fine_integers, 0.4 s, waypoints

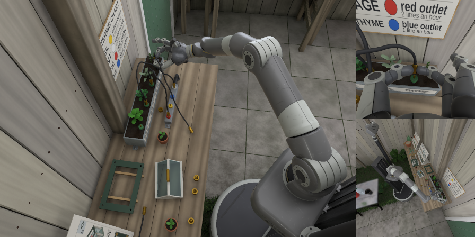R 897 -105 155, 76 55 -35, 59 -81 2, 6, tips 0 -17 158, 30 94 176, 0 12 160, -30 93 177. Base. Camera 164 471 1150, 36 -35 -87, -73 -68 -3
89653,-10532,15488,-22154,-7457,-15447,591,0,-1741,15796,3034,9367,17648,0,1180,16048,-3034,9324,17667,0,0,0

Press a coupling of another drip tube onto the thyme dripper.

89607,-10594,13801,-21989,-7402,-15616,0,0,-713,15220,3034,9419,17717,0,-502,15064,-3034,9252,17653,-2,0,-2
